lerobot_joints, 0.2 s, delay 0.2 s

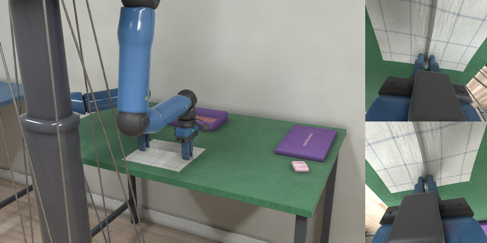R joints 3 -18 111 0 -93 -91, 321 -227 13, 0 0 -100, 100 -2 0, 13. L joints -45 -2 96 0 -94 -46, 323 -28 13, 0 0 -100, -100 2 0, 17. Torso joints 750. Base. Camera -942 -894 667, 83 45 -34, 47 -88 -2
{"right_j1.pos": 2.6, "right_j2.pos": -18.0, "right_j3.pos": 110.9, "right_j4.pos": -0.1, "right_j5.pos": -93.1, "right_j6.pos": -91.4, "right_grip.pos": 14, "left_j1.pos": -45.2, "left_j2.pos": -1.7, "left_j3.pos": 96.0, "left_j4.pos": -0.2, "left_j5.pos": -94.3, "left_j6.pos": -45.9, "left_grip.pos": 19, "t1.pos": 749.5, "forward.pos": 0.0, "left.pos": 0.0, "turn_left.pos": 0.0}

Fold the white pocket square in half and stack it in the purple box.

{"right_j1.pos": 2.8, "right_j2.pos": -17.8, "right_j3.pos": 110.2, "right_j4.pos": 0.0, "right_j5.pos": -93.2, "right_j6.pos": -92.0, "right_grip.pos": 5, "left_j1.pos": -45.0, "left_j2.pos": -1.9, "left_j3.pos": 95.4, "left_j4.pos": 0.0, "left_j5.pos": -93.8, "left_j6.pos": -46.0, "left_grip.pos": 4, "t1.pos": 748.7, "forward.pos": -0.1, "left.pos": 0.0, "turn_left.pos": 0.0}
